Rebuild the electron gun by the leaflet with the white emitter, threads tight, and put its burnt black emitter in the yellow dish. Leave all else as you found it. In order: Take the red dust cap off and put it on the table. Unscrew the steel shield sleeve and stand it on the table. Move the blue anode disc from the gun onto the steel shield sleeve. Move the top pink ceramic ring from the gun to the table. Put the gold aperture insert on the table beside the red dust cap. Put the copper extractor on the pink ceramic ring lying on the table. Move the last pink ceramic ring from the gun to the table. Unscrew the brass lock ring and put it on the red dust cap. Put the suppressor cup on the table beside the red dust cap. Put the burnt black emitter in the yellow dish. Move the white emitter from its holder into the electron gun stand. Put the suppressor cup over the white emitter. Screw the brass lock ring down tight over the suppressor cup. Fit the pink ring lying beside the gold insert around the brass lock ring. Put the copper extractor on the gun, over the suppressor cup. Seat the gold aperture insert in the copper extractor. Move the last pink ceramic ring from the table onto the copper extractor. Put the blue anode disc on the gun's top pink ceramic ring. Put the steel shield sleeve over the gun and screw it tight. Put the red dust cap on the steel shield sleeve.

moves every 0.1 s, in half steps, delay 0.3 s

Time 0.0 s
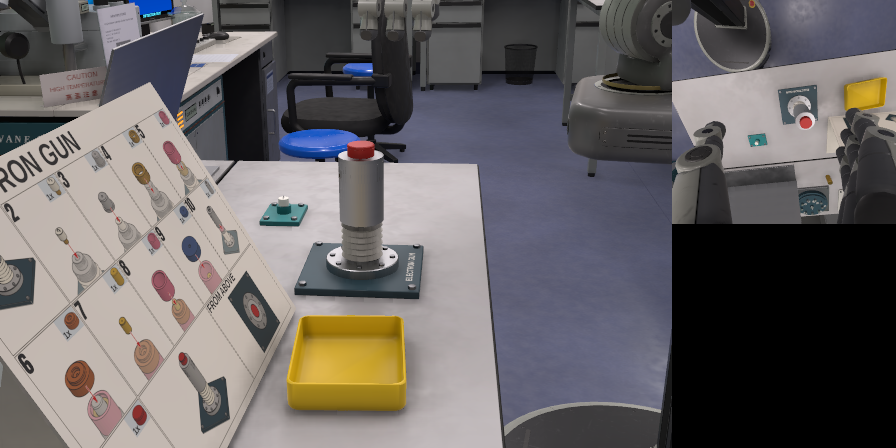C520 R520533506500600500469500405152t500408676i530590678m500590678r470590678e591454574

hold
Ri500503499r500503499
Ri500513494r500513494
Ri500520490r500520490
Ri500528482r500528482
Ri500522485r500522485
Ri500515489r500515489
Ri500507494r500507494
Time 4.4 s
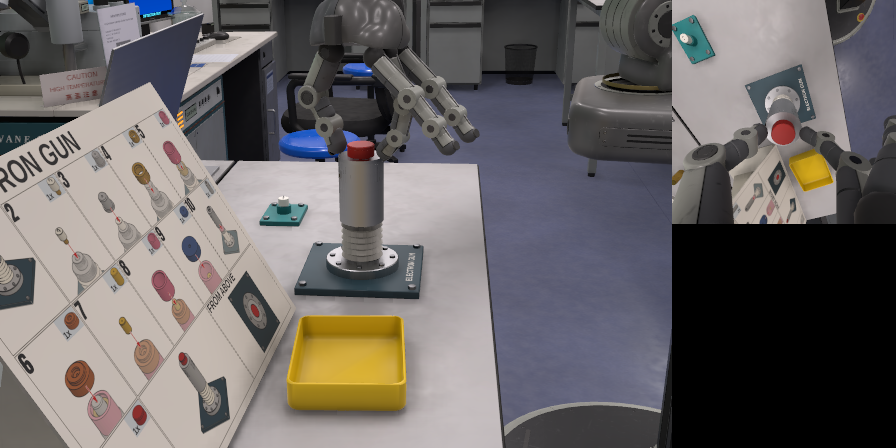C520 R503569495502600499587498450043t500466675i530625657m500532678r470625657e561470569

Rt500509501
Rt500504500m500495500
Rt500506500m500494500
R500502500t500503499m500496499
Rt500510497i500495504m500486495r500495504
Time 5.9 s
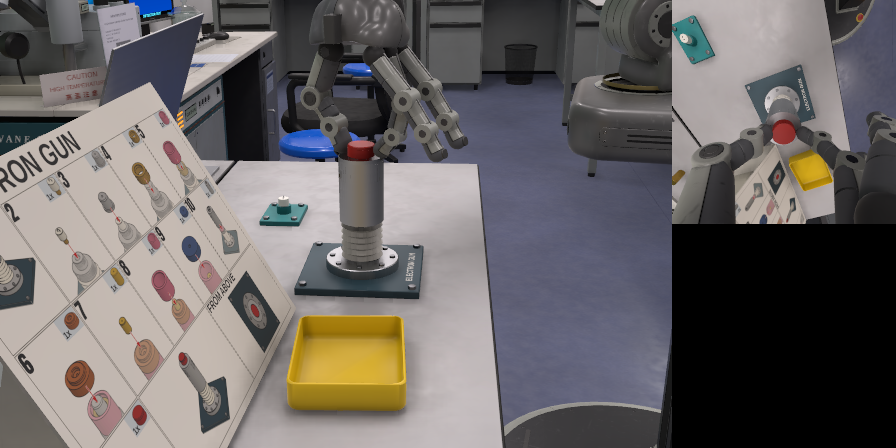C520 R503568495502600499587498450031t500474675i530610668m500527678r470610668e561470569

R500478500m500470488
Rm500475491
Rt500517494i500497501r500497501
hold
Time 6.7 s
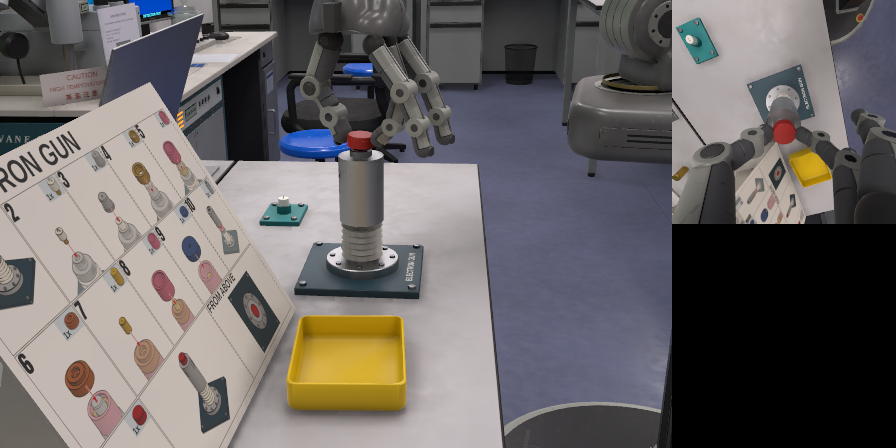C520 R503565494501600499587498450027t500475675i530595676m500525677r470595676e562469569

R508448524t500508498m500487496
R516484547t500507498m500489497
R522532569500500502500m500490497
R522564571t500506498m500491497
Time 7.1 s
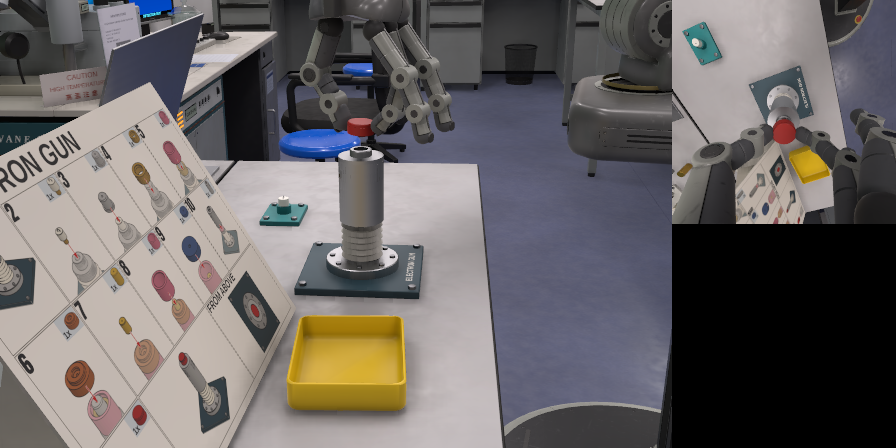C520 R503560495501600499587499450027t500474675i530595676m500525678r470595676e564468570

R521576563502500500500
R519584554m500492498
R516588549
R514592545t500505499
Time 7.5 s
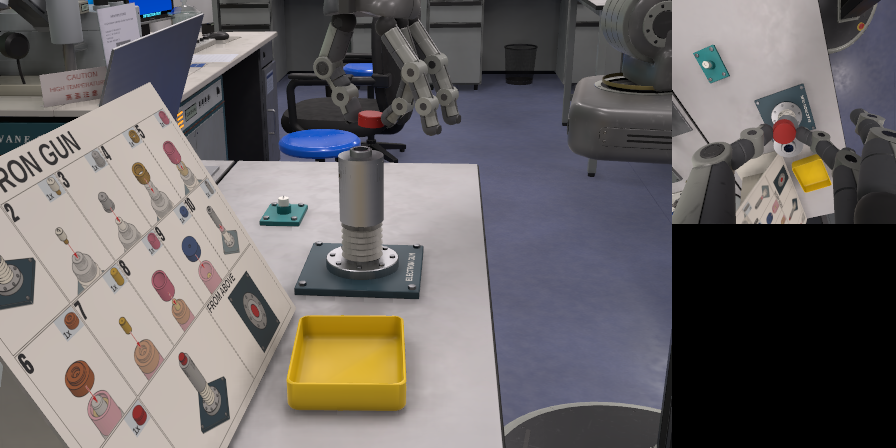C520 R507564508500600499587500450028t500474675i530595676m500525678r470595676e571462577

R512592537
R510588526
R507580519m500492498
R504560511
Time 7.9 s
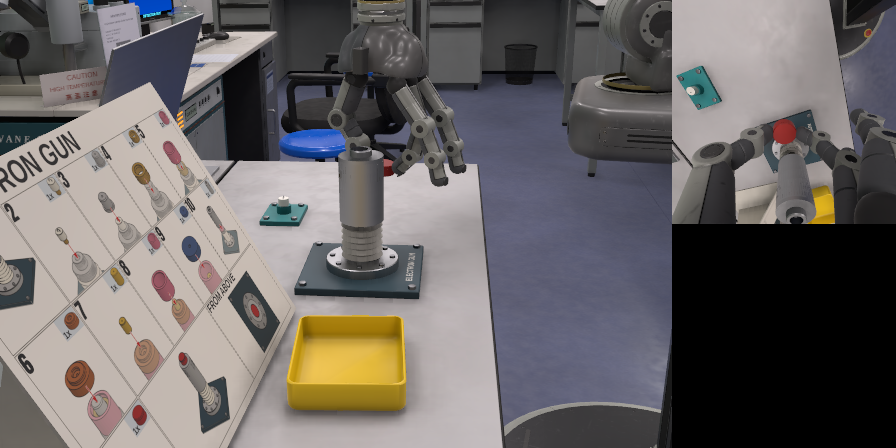C520 R511584519500600500587500450028t500474675i530595676m500526678r470595676e569463580

R501540504
R500518500
hold
hold
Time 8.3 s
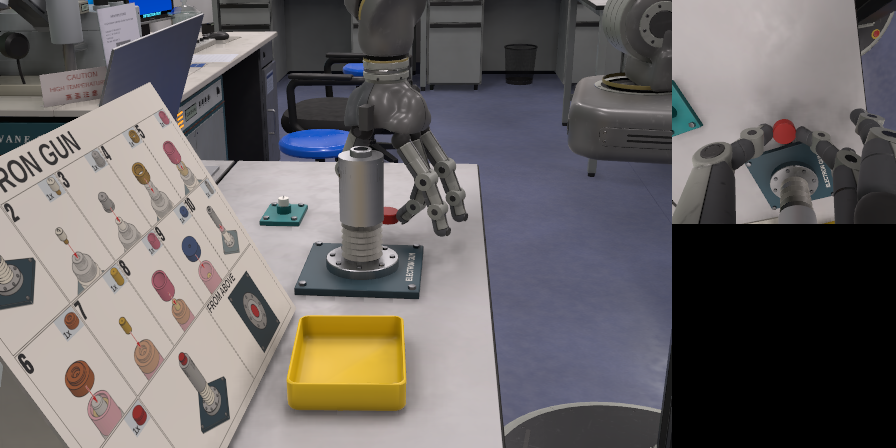C520 R512601524500600500587500450029t500474676i530595676m500526678r470595676e562468580

hold
R500500500
R500504500
R500510500
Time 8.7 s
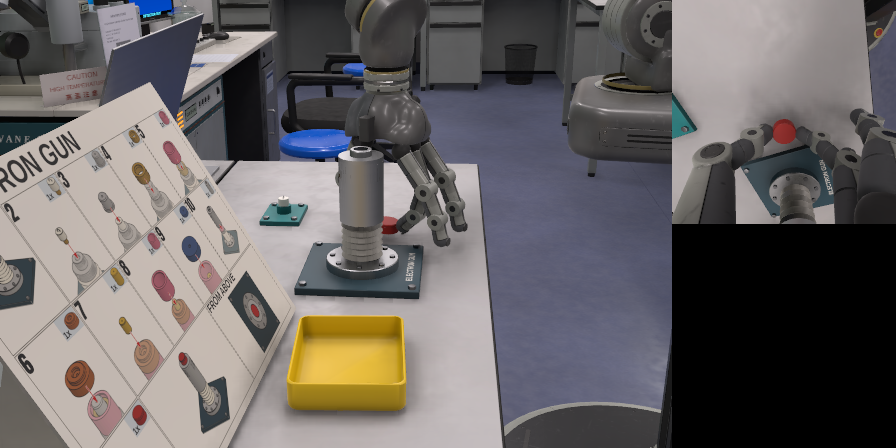C520 R512604524500600500587500450029t500474676i530595676m500526678r470595676e561469579

R500514500
R500514500
R502510500
hold
hold
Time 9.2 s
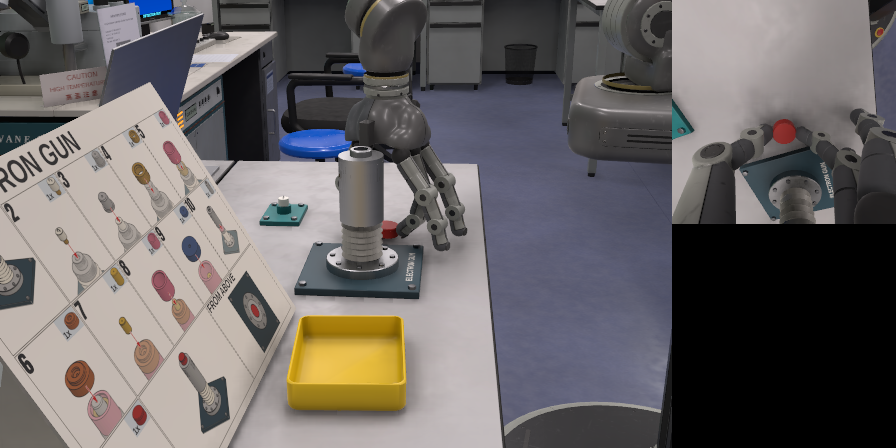C520 R512606524500600500587500450029t500474676i530595676m500526678r470595676e560470579

R500502500500502500500t500503499m500497499
Rt500501500m500500501
Rt500498500m500502500
R500498500t500497500m500503500
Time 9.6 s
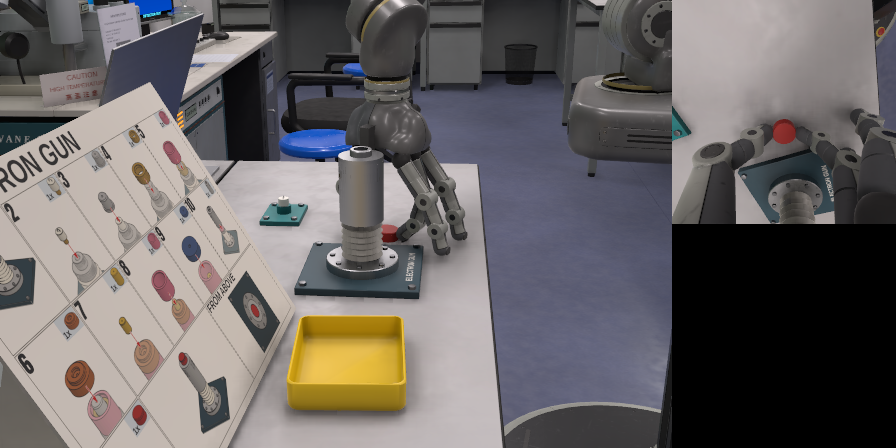C520 R512607524500600500587500450028t500474676i530595676m500526678r470595676e559470579

R500486500t500496500m500504500
R500466500t500491500i500508496m500508500r500508496
R500446502t500484500i500516491m500515500r500516491
R500434502t500485500i500517491r500517491
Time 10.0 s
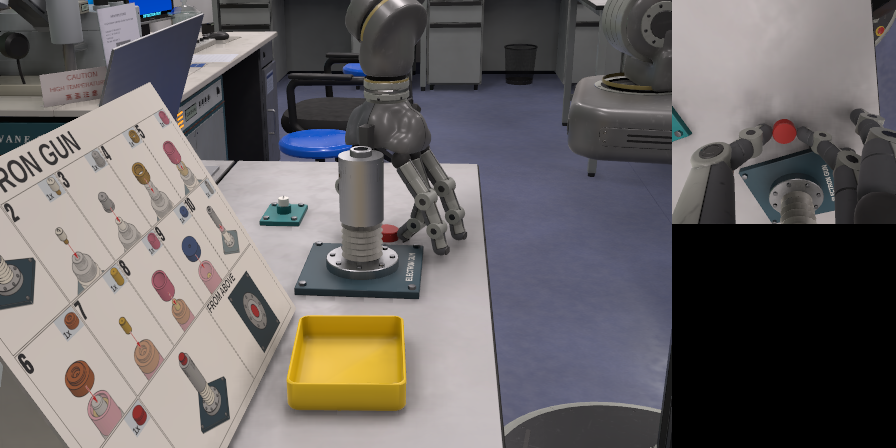C520 R512606524500600500586500449033t500472676i530595676m500528678r470595676e559470579

R502430498i500516490r500516490
R500428500i500513491r500513491
R500424498500506498500i500511491r500511491
R498420498500516498500i500508493r500508493
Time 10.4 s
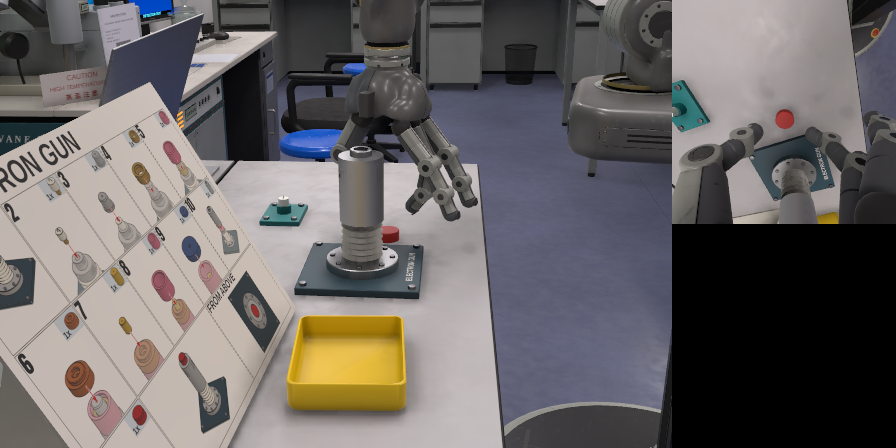C520 R512594524500600500586500450060t500458676i530611668m500541678r470611668e566466581

R496416489500546500500
R493418483500578500500
R494432477500594498500
R492448478500598498500
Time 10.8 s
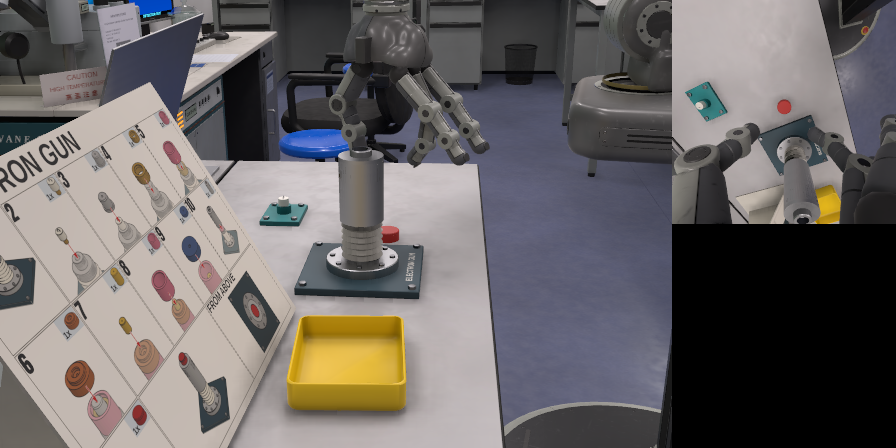C520 R512576523500600500581500441065t500455676i530623658m500543678r470623658e575460582

R492462478500600500500
R494468479500600500500
R494472477500598500500
R492476476500598500500
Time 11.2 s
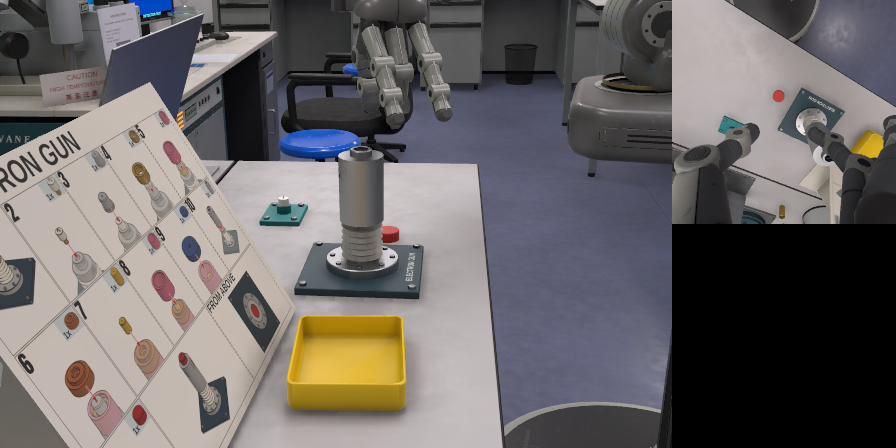C520 R510562519500600500521500402065t500454676i530624657m500543678r470624657e581457579

R492480478500598500500
R492484478500598500500
R494486479500596500500
R494490479500594500500
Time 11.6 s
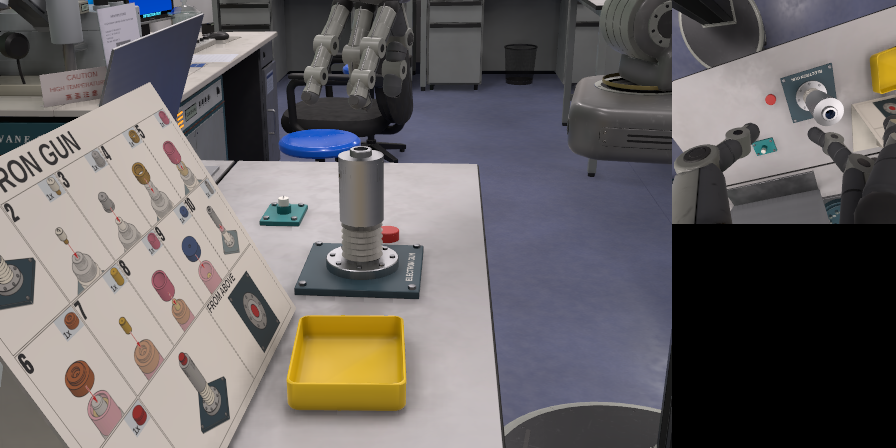C520 R509556513500600500447500415065t500454676i530624657m500543678r470624657e582458574

R494492479500594500500
R494492479498594500500
R494496479500594502500
R493498481500594502500
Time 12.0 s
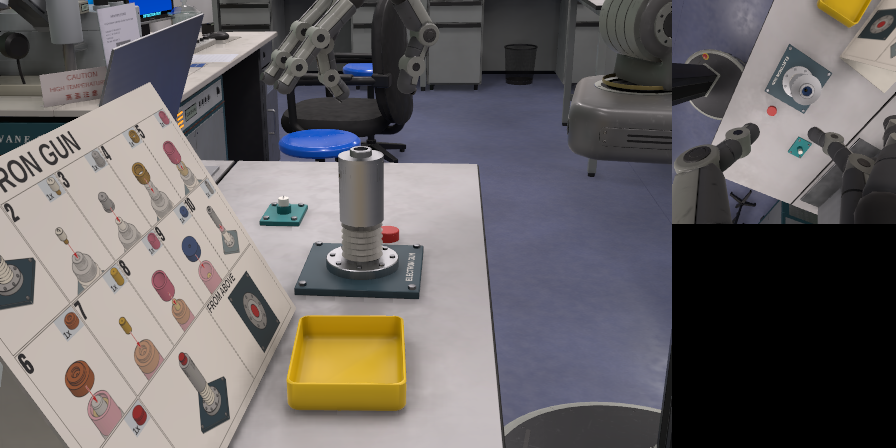C520 R507554509500600501403500474065t500454676i530624657m500543678r470624657e581459570

R494500479500594500500
R492502478500594500500
R494506479500594500500
R494510479500594502500
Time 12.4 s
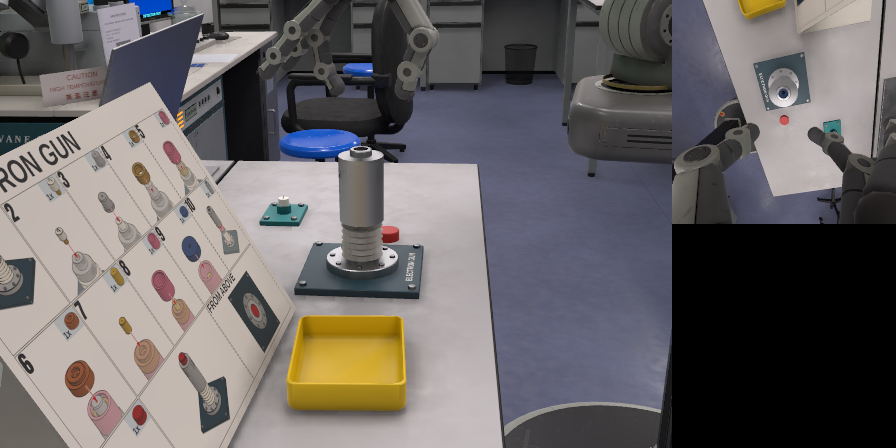C520 R506553504500600500411500546065t500454676i530624657m500543678r470624657e580460566

R493514481500594502500
R494520479500594502500
R493532481500584500500
R495550485500566500500
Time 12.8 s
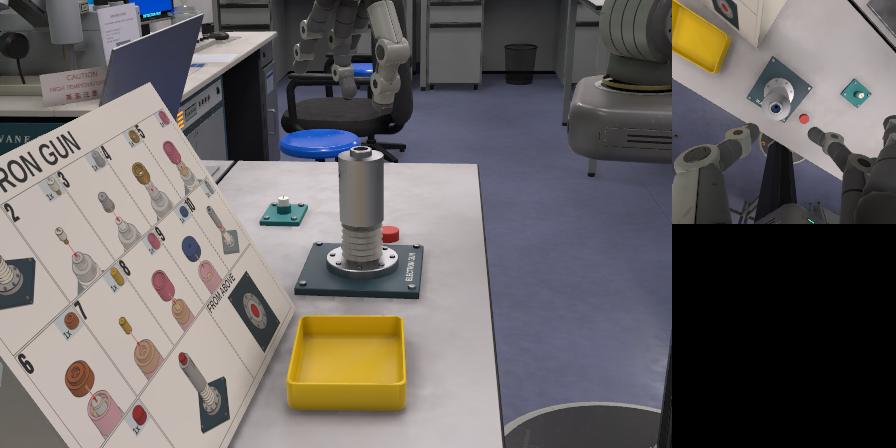C520 R504554499500600500465500594065t500454676i530624657m500543678r470624657e578462560

R495560491500544502500
R499560496498520502500
R500550500
R502538502
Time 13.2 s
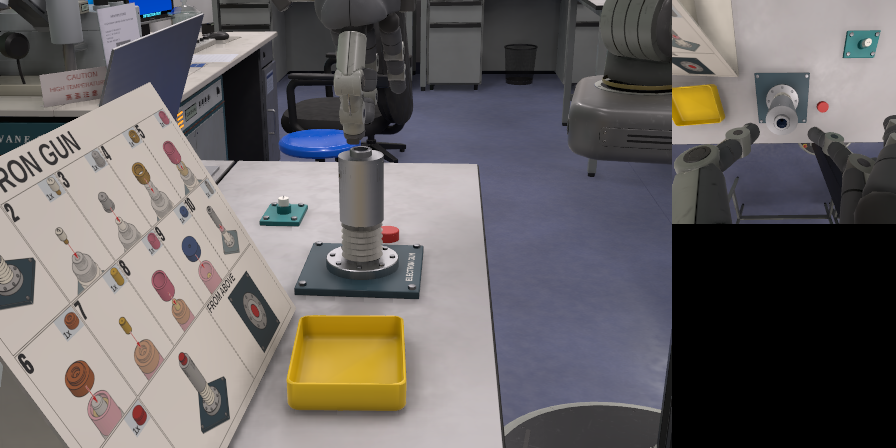C520 R503563495501600501523499597065t500454676i530624657m500543678r470624657e577465555

R502524500
R502510500
R500500500500500500500
hold
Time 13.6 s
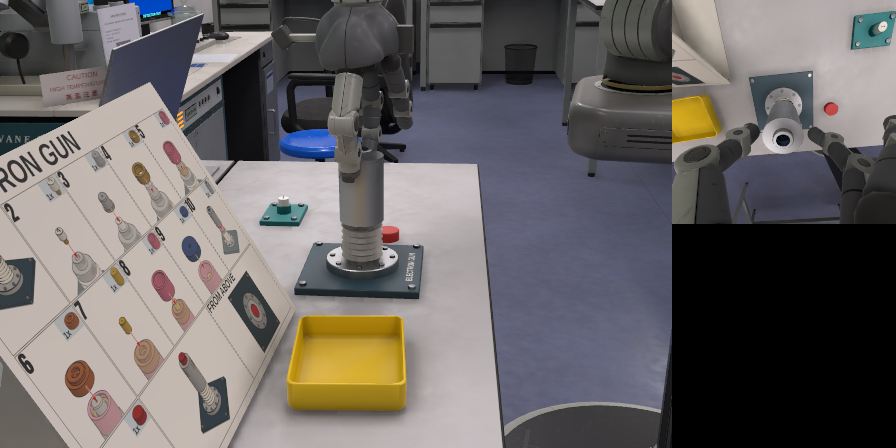C520 R503574495500600500528500596065t500454676i530624657m500543678r470624657e574467552

R500500500
Rt500505500m500495500
hold
Rt500505500m500495500
Rt500505500m500495500
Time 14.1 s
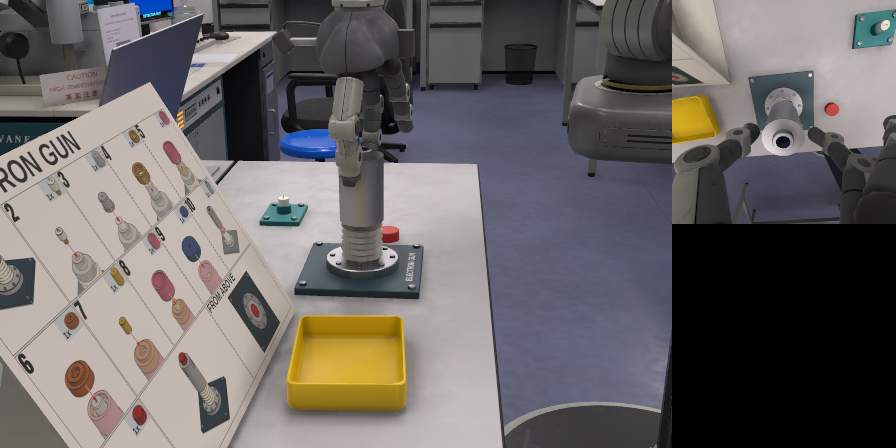C520 R503574495500600500528500596065t500454676i530624657m500543678r470624657e574467552

Rt500505500m500495500
Rt500505500m500495500
Rt500500499m500495500
Rt500509498i500498502m500486497r500498502
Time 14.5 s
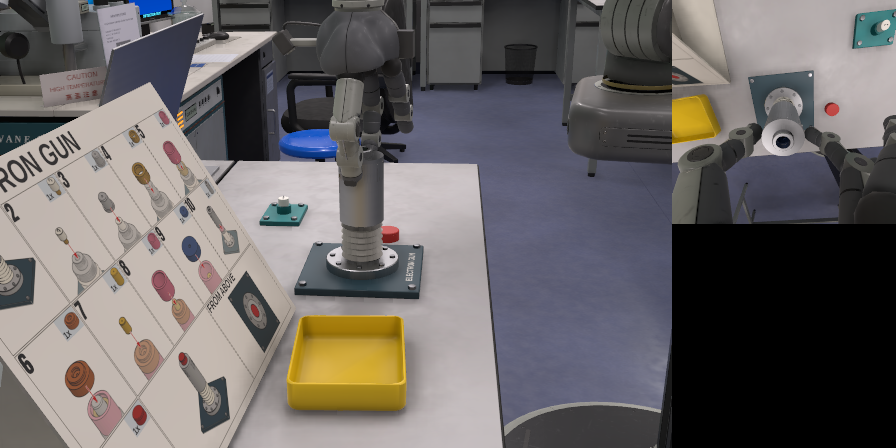C520 R503574495500600500528500596055t500459676i530624657m500538678r470624657e574467552

Rt500521494i500495504m500469489r500495504
Rt500531490i500493506m500456481r500493506
R500498500500488500500i500492506r500492506
R500498500500462500500t500531490i500492506m500456481r500492506
R500498500500442500500i500492506r500492506
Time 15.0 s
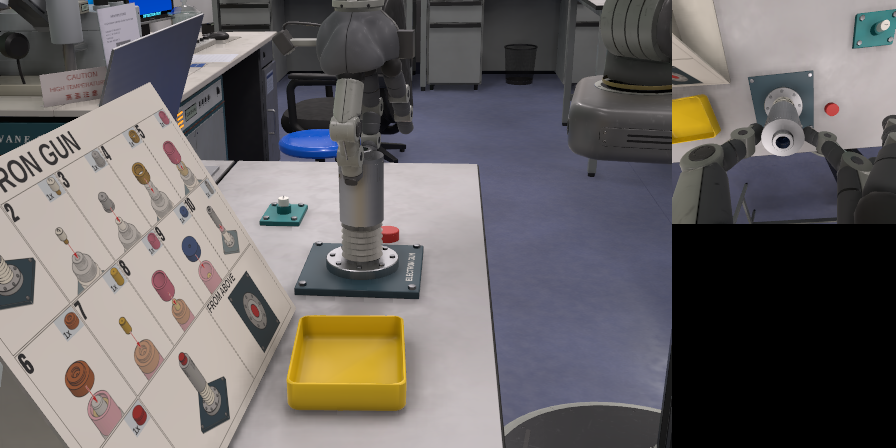C520 R503574495500600500528500596048t500462676i530623658m500534678r470623658e574467552

R500498502500438500500i500492505r500492505
R500498502500438500500i500492505r500492505
R500498502500438500500i500492505r500492505
R500498502500430500500i500492505r500492505
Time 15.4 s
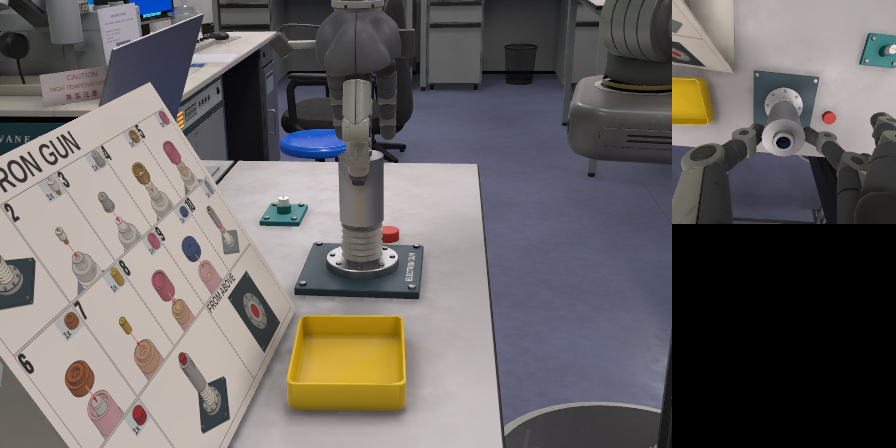C520 R503574495500600500502500600047t500463675i530613666m500533678r470613666e573467553

R500498502500414500500i500492504r500492504
R500498502500404500500i500491504r500491504
R500498502500400500500
R500498502498400500500
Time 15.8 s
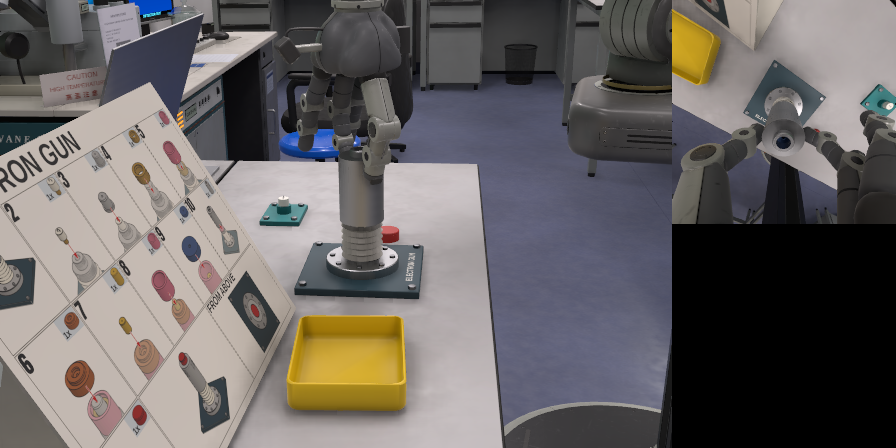C520 R503574495500600500453500588047t500463675i530604672m500533678r470604672e571468555

R500498502500400500500
R500498502500400500500
R500498500500400500500e480506521
R498498502500400500500
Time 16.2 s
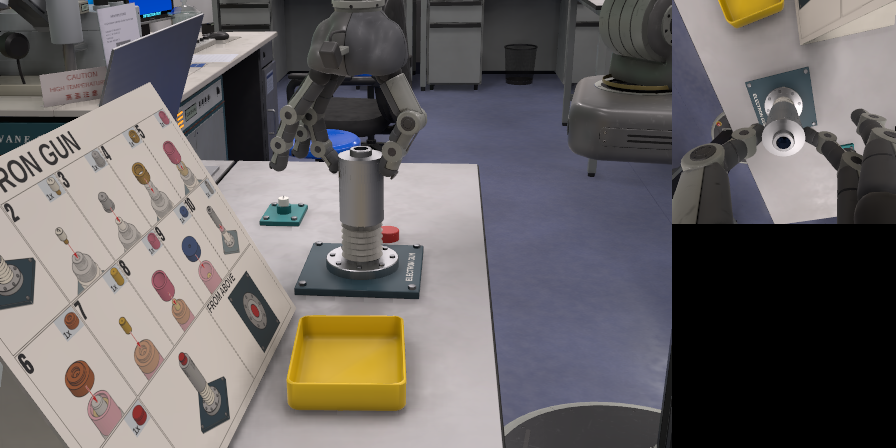C520 R503574494500600500405500531047t500463675i530595675m500533678r470595675e568468559

R498498502500400500500
R498498500500400500500
R498498502500400500500
R498498500500400500500
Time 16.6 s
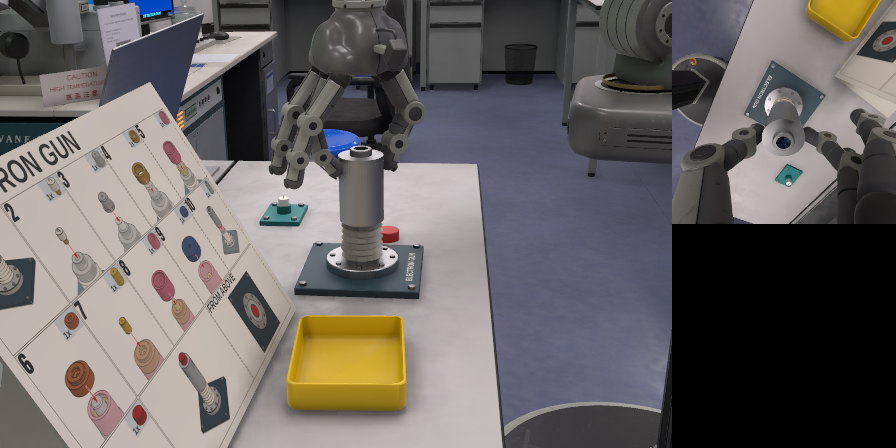C520 R503574494500600500410500456047t500463675i530595676m500533678r470595676e564469563

R498498500500400500500
R498498500500400500500
R500498500500400500500
R500498500500400500500
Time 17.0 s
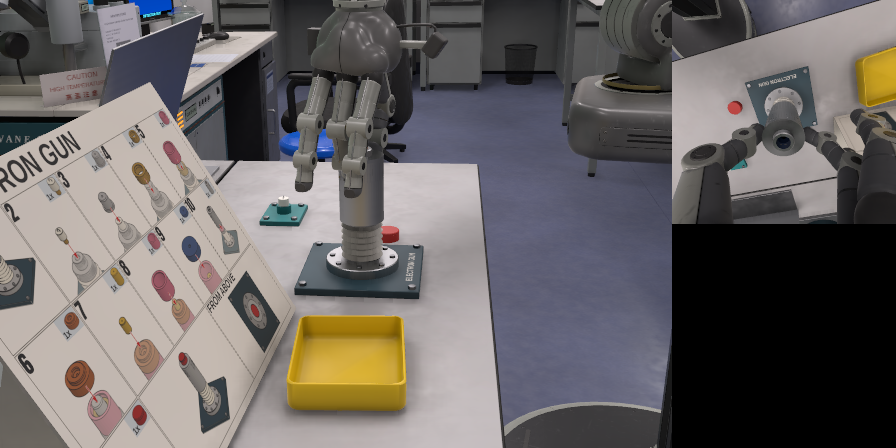C520 R503574494500600500468500405047t500463675i530595676m500533678r470595676e561471567

R500498500500400500500
R500498500500400500500
R500498500500400500500
R500498500500400500500e480516519
